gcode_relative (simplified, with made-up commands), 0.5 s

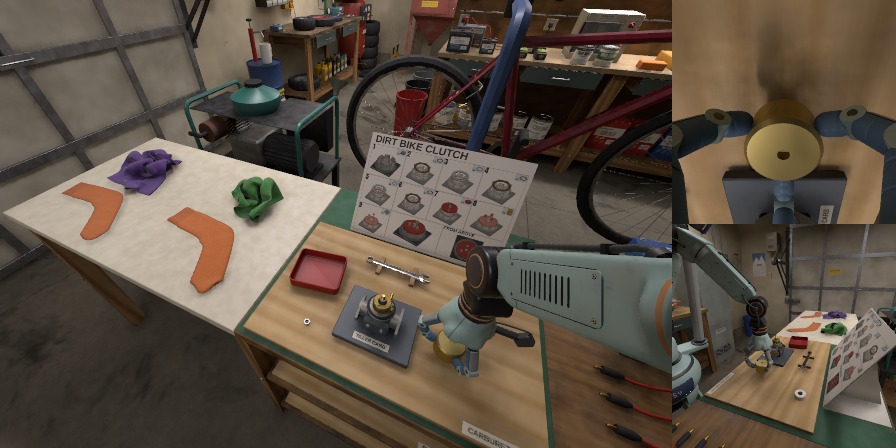R 370 225 48, 0 1 -100, -96 29 0, 54, tips 0 -35 140, 30 17 138, -30 17 138. Base. Camera 41 261 615, 57 45 -69, 62 -78 0

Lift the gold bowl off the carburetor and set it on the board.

G91 G1 X-0.2 Y-0.4 Z-16.5 A0.0 B0.0 C0.0 S56.8
M100 (thumb) 0.0 -8.4 4.3
M100 (index) 9.4 5.0 4.9
M100 (middle) -9.4 5.4 4.9
